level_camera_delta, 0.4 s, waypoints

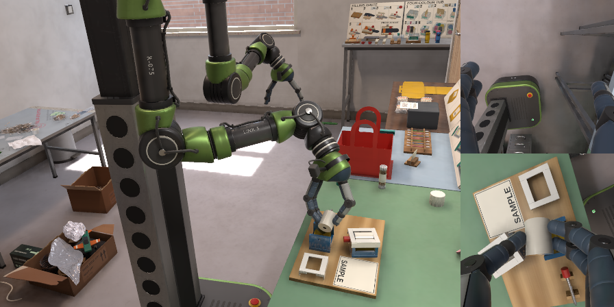R 183 548 785, -12 93 -36, -80 13 58, 25, tips 0 -20 145, 12 20 146, -12 22 146. L 177 508 1552, 7 99 9, 91 -3 -42, 126, tips 0 75 145, 12 -74 147, -12 -74 147. Base. Camera 648, -3 42 91, 100 8 0

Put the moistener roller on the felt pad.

R494511522474474540486t500511497i500492497m500489496 L500500500 B500500500
